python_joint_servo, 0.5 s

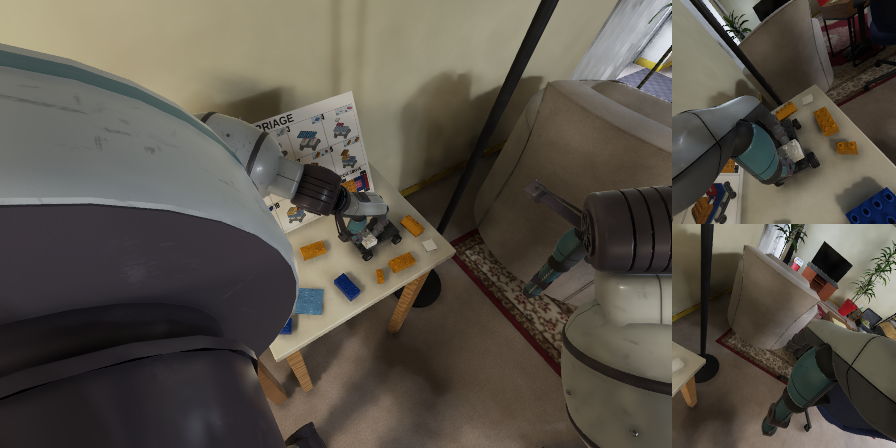R joints 57 9 -46 122 6 -115 49, 596 73 1000, 0 0 -100, 100 0 0, 119, tips 21 -14 152, 30 130 154, 6 130 155. L joints -23 75 7 133 17 -47 63, 445 404 811, 4 0 -100, -100 -3 -4, 26, tips 22 -35 153, 29 -81 154, 6 -82 154. Torso joints 496. Base. Head 58 53. Camera 144 63 1454, 31 51 -80, 85 -52 0
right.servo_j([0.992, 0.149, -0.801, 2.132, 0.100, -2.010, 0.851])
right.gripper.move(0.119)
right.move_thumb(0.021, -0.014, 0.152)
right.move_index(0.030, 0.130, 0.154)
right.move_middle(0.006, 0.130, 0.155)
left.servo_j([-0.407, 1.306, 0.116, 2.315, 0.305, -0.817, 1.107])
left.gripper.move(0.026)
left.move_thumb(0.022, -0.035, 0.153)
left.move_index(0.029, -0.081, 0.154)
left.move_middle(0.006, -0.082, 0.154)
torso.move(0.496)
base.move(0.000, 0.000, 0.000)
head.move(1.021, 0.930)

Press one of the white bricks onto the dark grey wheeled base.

right.servo_j([0.994, 0.148, -0.802, 2.128, 0.099, -2.010, 0.851])
left.servo_j([-0.343, 1.291, 0.037, 2.290, 0.284, -0.808, 1.105])
left.gripper.move(0.011)
left.move_thumb(0.024, -0.061, 0.144)
left.move_index(0.029, -0.063, 0.149)
left.move_middle(0.006, -0.073, 0.151)
